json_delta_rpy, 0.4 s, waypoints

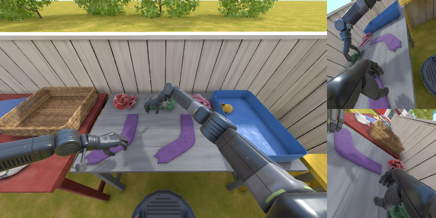R 597 74 850, 1 9 -100, 21 97 9, 42, tips 15 19 124, 21 75 125, 4 75 126, -12 76 122, -28 78 109. L 328 222 851, 3 -6 -100, -54 84 -7, 40, tips 15 -19 125, 21 -75 126, 4 -74 125, -12 -75 121, -28 -77 109. Base. Head 0 43. Camera 95 -1 1386, 70 0 -71, 0 -100 0

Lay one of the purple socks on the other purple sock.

{"right": {"position": {"x": -0.3, "y": 2.0, "z": -0.1}, "rotation": {"roll": -0.1, "pitch": 0.0, "yaw": 0.0}, "thumb": {"thumb_x": -0.2, "thumb_y": -0.4, "thumb_z": 0.3}, "index": {"index_x": -0.1, "index_y": 0.3, "index_z": 0.3}, "middle": {"middle_x": 0.0, "middle_y": -0.1, "middle_z": 0.0}, "ring": {"ring_x": 0.0, "ring_y": 0.6, "ring_z": -0.1}, "little": {"little_x": 0.0, "little_y": 0.7, "little_z": -0.2}}, "left": {"position": {"x": -0.3, "y": 2.0, "z": -0.6}, "rotation": {"roll": -0.2, "pitch": 0.0, "yaw": 0.0}, "thumb": {"thumb_x": -0.1, "thumb_y": 0.3, "thumb_z": 0.0}, "index": {"index_x": 0.0, "index_y": 0.1, "index_z": 0.0}, "middle": {"middle_x": 0.0, "middle_y": -0.2, "middle_z": 0.1}, "ring": {"ring_x": 0.0, "ring_y": -0.1, "ring_z": 0.0}, "little": {"little_x": 0.1, "little_y": 0.4, "little_z": 0.0}}, "base": {"forward": 1.0, "left": 67.8, "turn_left": 0.0}}
